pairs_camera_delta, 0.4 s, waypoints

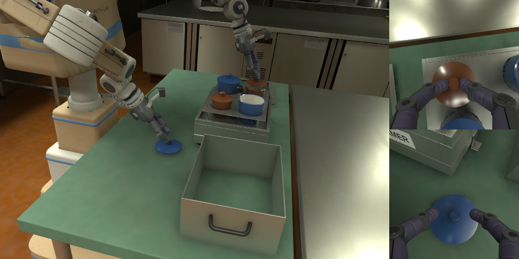R -85 16 953, 56 66 50, 17 50 -85, 43, tips 0 -30 146, 0 30 147. L 218 -187 1058, 36 87 32, -35 45 -82, 13, tips 0 15 146, 0 -14 146. Base. Camera 1343, 6 -87 -50

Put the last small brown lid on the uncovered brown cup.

R: position x=+0 y=+0 z=+0 rotation rx=-0.1 ry=+0.0 rz=+0.0 grip=+1 thumb thumb_x=+0 thumb_y=+0 thumb_z=+0 index index_x=+0 index_y=+0 index_z=+0 | L: position x=-1 y=+2 z=+2 rotation rx=-0.1 ry=+0.0 rz=-0.2 grip=-13 thumb thumb_x=+0 thumb_y=-9 thumb_z=-4 index index_x=+0 index_y=+13 index_z=-5 | base forward=+0 left=+0 turn_left=+0.0
